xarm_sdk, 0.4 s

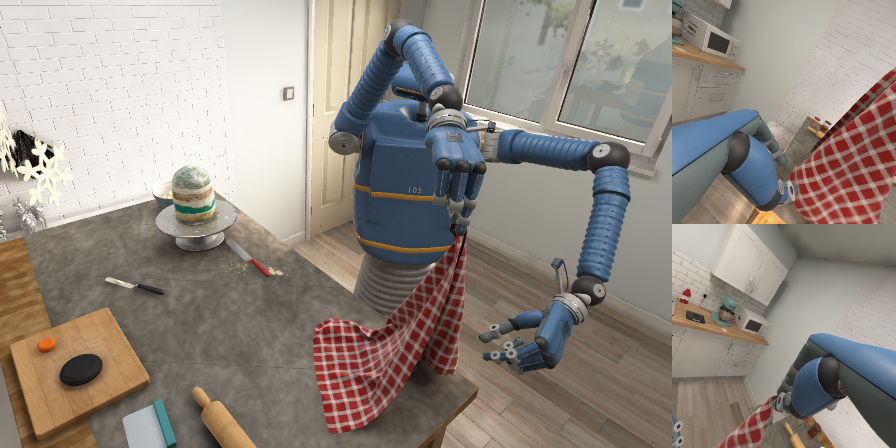R 825 -4 504, 38 0 -93, 93 0 38, 0, tips 27 62 199, 30 86 201, 11 72 101, -19 69 90. L 821 152 139, -9 -86 -50, -100 9 1, 19, tips 27 -43 198, 28 -107 199, 11 -69 120, -18 -65 107. Camera 1649 -243 960, -86 -3 -50, -6 100 5
right.set_servo_cartesian([825.3, -4.1, 503.9, 157.9, -0.1, 89.8])
right.set_gripper_position(0)
right.move_thumb(26.6, 61.6, 199.5)
right.move_index(30.4, 86.0, 201.0)
right.move_middle(11.1, 72.2, 101.1)
right.move_ring(-18.5, 69.3, 90.0)
left.set_servo_cartesian([821.0, 152.0, 139.1, 179.1, -59.8, -94.6])
left.set_gripper_position(106)
left.move_thumb(26.8, -43.0, 197.9)
left.move_index(27.8, -106.8, 199.5)
left.move_middle(11.0, -69.4, 119.7)
left.move_ring(-18.5, -64.7, 106.7)

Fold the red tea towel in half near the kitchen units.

right.set_servo_cartesian([825.0, -6.2, 504.1, 158.0, -0.1, 89.8])
right.move_thumb(28.6, 91.3, 188.3)
right.move_index(34.9, 58.9, 190.4)
right.move_middle(11.2, 71.9, 101.4)
left.set_servo_cartesian([821.2, 149.1, 139.2, 179.1, -59.8, -94.7])
left.set_gripper_position(108)
left.move_thumb(26.8, -42.6, 197.8)
left.move_index(27.5, -106.5, 199.4)
left.move_middle(10.9, -69.6, 120.0)
left.move_ring(-18.4, -64.7, 106.8)
